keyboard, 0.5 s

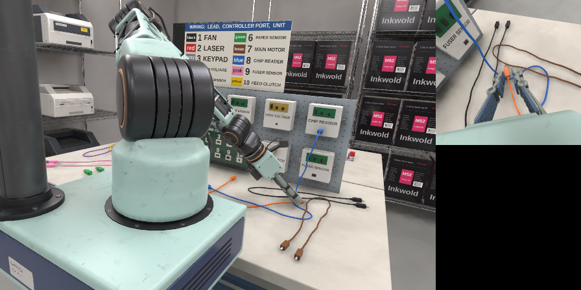R 254 342 783, 69 71 13, 19 -1 -98, 21. Base. Camera 369, 2 24 97, 100 -7 0

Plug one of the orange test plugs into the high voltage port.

> x15
